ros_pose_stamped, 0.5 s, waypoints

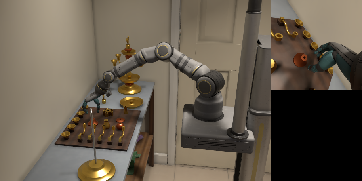R 656 -54 75, 0 0 -100, 96 26 0, 43, tips 13 11 105, 20 67 105, 5 67 105. Base. Camera 146 1336 857, 17 -89 -42, -98 -18 -2
pose: {position: {x: 0.6562, y: -0.0542, z: 0.0754}, orientation: {x: 0.606, y: 0.795, z: -0.001, w: 0.000}}
gripper: {position: 0.0435}
thumb: {thumb_x: 0.0128, thumb_y: 0.0112, thumb_z: 0.1047}
index: {index_x: 0.0199, index_y: 0.0674, index_z: 0.1053}
middle: {middle_x: 0.0054, middle_y: 0.0673, middle_z: 0.1054}
base: {forward: 0.0000, left: 0.0000, turn_left: 0.000}

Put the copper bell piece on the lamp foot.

pose: {position: {x: 0.6492, y: -0.0325, z: 0.0479}, orientation: {x: 0.607, y: 0.795, z: 0.000, w: 0.001}}
gripper: {position: 0.0434}
thumb: {thumb_x: 0.0128, thumb_y: 0.0111, thumb_z: 0.1047}
index: {index_x: 0.0206, index_y: 0.0676, index_z: 0.1053}
middle: {middle_x: 0.0054, middle_y: 0.0666, middle_z: 0.1054}
base: {forward: -0.0002, left: 0.0000, turn_left: 0.000}
